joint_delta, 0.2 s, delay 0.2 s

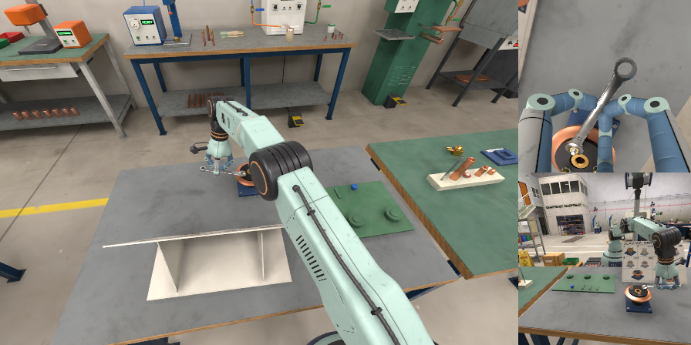R joints -17 63 34 11 82 25, 628 247 961, -13 19 -97, 97 -16 -16, 6, tips 0 -18 133, 5 5 130, -7 5 129. Torso joints 299. Base. Camera 48 195 1551, 67 -13 -73, -18 -98 0

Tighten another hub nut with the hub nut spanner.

R510506486505478583494t500516489i487490487m512492489 B500500500
